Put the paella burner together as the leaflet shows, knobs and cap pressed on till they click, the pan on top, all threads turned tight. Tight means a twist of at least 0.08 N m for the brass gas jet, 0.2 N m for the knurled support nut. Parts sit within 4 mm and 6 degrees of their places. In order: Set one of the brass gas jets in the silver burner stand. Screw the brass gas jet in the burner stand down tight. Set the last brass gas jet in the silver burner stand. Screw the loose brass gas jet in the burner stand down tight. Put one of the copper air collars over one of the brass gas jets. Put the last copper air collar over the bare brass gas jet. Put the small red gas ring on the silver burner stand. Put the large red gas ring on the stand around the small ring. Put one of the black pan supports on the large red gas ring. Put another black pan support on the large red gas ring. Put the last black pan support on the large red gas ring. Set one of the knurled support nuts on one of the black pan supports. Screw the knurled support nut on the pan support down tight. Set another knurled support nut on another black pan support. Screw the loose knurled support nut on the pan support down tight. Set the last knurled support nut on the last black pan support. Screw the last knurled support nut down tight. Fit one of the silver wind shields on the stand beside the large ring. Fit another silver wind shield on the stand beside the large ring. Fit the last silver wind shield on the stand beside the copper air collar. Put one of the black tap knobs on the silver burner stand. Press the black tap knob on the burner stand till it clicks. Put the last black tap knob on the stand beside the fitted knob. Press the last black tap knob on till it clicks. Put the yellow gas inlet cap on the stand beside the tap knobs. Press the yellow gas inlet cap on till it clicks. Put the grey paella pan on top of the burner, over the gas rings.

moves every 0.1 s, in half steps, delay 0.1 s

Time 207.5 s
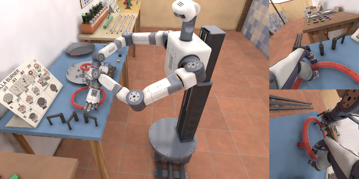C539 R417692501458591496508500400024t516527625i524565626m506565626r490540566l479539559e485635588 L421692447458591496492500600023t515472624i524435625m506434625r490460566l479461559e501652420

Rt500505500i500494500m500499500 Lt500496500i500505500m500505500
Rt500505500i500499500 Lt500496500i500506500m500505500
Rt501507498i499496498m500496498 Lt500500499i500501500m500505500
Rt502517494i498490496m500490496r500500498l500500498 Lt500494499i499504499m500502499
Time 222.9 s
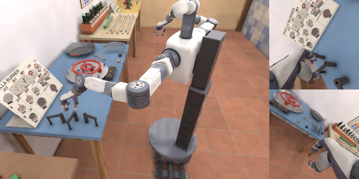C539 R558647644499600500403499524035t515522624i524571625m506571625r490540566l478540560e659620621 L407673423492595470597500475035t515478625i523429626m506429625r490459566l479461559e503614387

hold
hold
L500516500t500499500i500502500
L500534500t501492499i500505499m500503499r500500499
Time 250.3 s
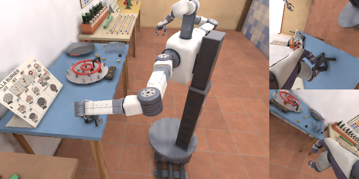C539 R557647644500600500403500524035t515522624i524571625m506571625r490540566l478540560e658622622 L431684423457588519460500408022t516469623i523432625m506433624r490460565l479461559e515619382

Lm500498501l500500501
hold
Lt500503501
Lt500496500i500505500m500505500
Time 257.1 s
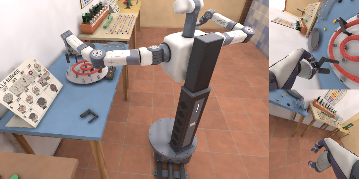C539 R630648640500600500427500568035t515522624i524571625m506571625r490540566l478540560e708622573 L367654564454589504493501400005t515464624i523444626m506445625r490457556l478459551e444623485

hold
L500498497500500503500
hold
L500498500
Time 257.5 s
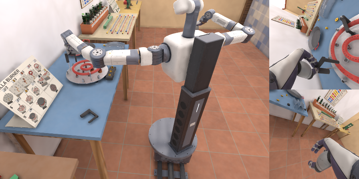C539 R630647640500600500427500568035t515522624i524571625m506571625r490540566l478540560e708622573 L366654563453588504493501400005t515464624i523444626m506445625r490457556l478459551e444624484

L500498500503500500500
L498496499507500498500t502479492i497516494
L498498499512500497500
L498498499515500497500
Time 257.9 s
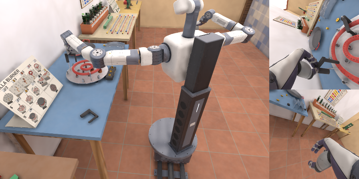C539 R630647640500600500427500568035t515522624i524571625m506571625r490540566l478540560e708622573 L366654564454589508493505400005t514464624i524445626m506445625r490457556l478459551e444624484

L498498499514500495500
L498498499510502497500
L500496500506500499500t505479491
L500498500503500500500
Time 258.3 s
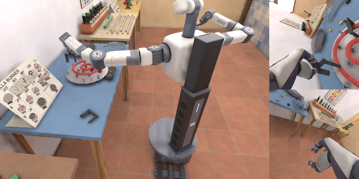C539 R630647640500600500427500568035t515522624i524571625m506571625r490540566l478540560e708622573 L366654564456589514493513401004t513464624i524445626m506445625r490457556l478459551e444625482

hold
hold
hold
L504498498507496500500
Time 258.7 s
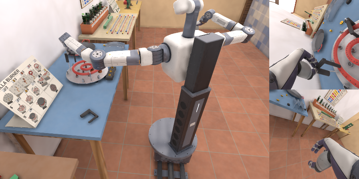C539 R630647640500600500427500568035t515522624i524571625m506571625r490540566l478540560e708622573 L365654564456589515493514401004t513464623i524445626m506445625r490457556l478459551e444625482

L502498497516490502500t506479492i496515493
L502498494522486504500
L504500495525486507500t507478492i496518492m500504499
L505500496522488504500m500500501
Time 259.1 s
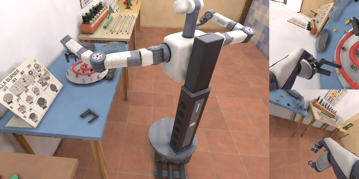C539 R630647640500600500427500568035t515522624i524571625m506571625r490540566l478540560e708622573 L366654564452584524502529404000t513463623i523444626m506450622r490457556l478459551e445626474

L504498498515492504500
hold
Li495520491
L500500500501500498500
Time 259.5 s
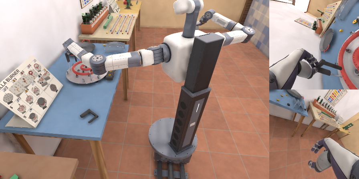C539 R630647640500600500427500568035t515522624i524571625m506571625r490540566l478540560e708622573 L366654563451583527504533406000t513462623i526445626m506450623r490457556l478459551e446626470

hold
L501498498t509481492m500507496
Li490518491
L504490495
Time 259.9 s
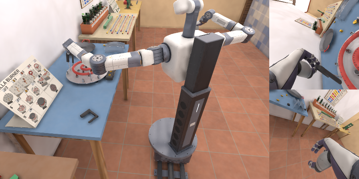C539 R630647640500600500427500568035t515522624i524571625m506571625r490540566l478540560e708622573 L366654563451583527504533406000t512460623i528447625m507451623r490457556l478459551e446626470

L504478488500498500500t511482492m499505497
L511476466503496500500
L518486436508494499500
L524498413511492498500
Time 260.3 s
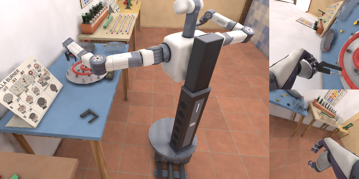C539 R630648640500600500427500568035t515522624i524571625m506571625r490540566l478540560e708622573 L368651557451582528506535407000t513463623i524445626m506453621r490457556l478459551e448624463

L526500404511490498500
L527502402511490498500t511478491i495519491
L528502403512490497500e553472414
L528502403512490497500i494520490
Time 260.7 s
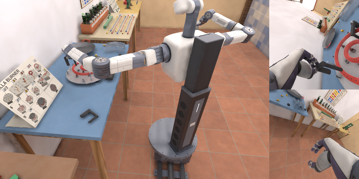C539 R630648640500600500427500568035t515522624i524571625m506571625r490540566l478540560e708622573 L373652537450581531513543411000t514462623i528447625m506453621r490457556l478459551e457617444

L528502403511490498500
L527504402511492498500
L527508405513492500500t511479492i495520491
L526514409513492500500e562540439
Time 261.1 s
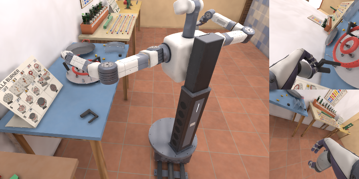C539 R630647640500600500427500568035t515522624i524571625m506571625r490540566l478540560e708622573 L378653515448578535520551417000t516463624i527445626m506454620r490457556l478459551e469618429

Re500498500 L525522414511490498500e562558449
L522534421510492500500i490521490m500501500
L519544432510492500500
L517556445510492500500
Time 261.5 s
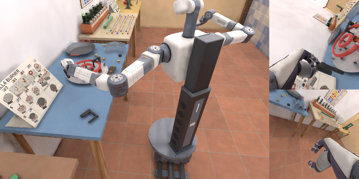C539 R630647640500600500427500568035t515522624i524571625m506571625r490540566l478540560e708622573 L382661500445575538525558422000t516462624i525444626m506454621r490457556l478459551e481631420

L513560460508494499500t510480491i493522489e536578492
L510566470507494500500e530578500
L507568475507494500500
L507562478
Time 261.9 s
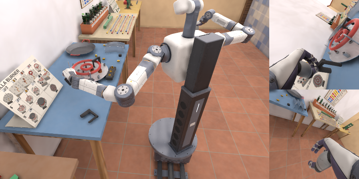C539 R630647640500600500427500568035t515522624i524571625m506571625r490540566l478540560e708622573 L384673494444573539528561426000t516463624i525444626m506455621r490457556l478459551e488646419

L505548484504498501500
L504530491
L502514497503498500500
hold
